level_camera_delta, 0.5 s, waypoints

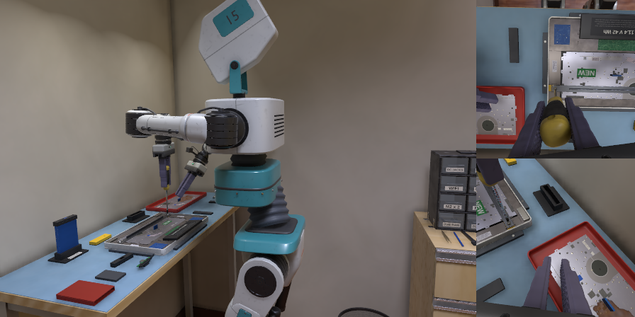R -282 377 1544, -53 78 -33, -52 1 85, 16. L -308 292 1390, 0 100 0, -15 0 -99, 33. Base. Camera 449, 0 14 99, 100 2 0

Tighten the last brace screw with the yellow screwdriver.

R500500500 L500500500501369500490 B500500500
